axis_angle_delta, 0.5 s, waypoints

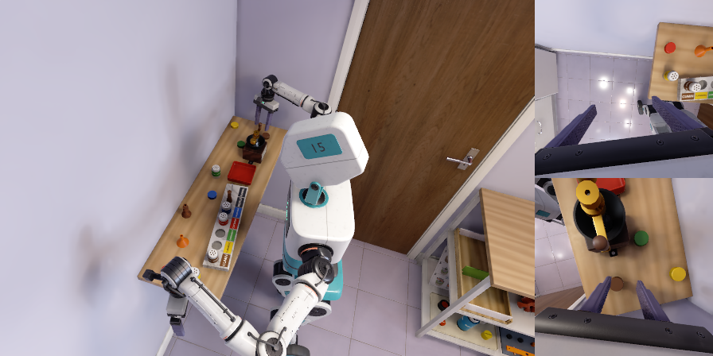R 283 -691 88, 7 10 -99, 82 -58 0, 58. L 441 370 236, 0 0 -100, 0 -100 0, 128. Base. Camera 258 752 1335, -2 -65 -76, -99 -7 9

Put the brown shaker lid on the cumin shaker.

right position: -2.7 -0.8 -3.6; rotation: 0.11 -0.06 0.99 0.7
left position: 0.0 0.0 -0.1; rotation: 0.81 0.55 0.20 0.1
base: 0.0 0.0 0.0
